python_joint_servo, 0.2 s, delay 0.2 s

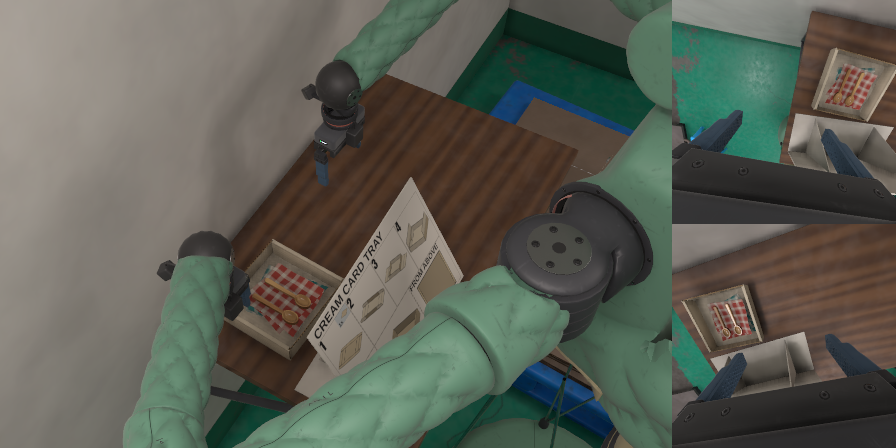R joints 93 17 -112 107 86 -68 74, 650 96 297, 0 0 -100, 27 -96 0, 110. L joints 89 88 -112 128 75 -72 57, 504 498 293, -1 0 -100, 26 -96 0, 110. Torso joints 935. Base. Camera -150 799 1534, 45 -39 -81, -66 -75 -1
right.servo_j([1.618, 0.305, -1.963, 1.860, 1.494, -1.193, 1.294])
right.gripper.move(0.110)
left.servo_j([1.545, 1.543, -1.947, 2.233, 1.313, -1.255, 0.998])
left.gripper.move(0.110)
torso.move(0.935)
base.move(0.000, 0.000, 0.000)

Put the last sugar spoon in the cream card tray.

finish()
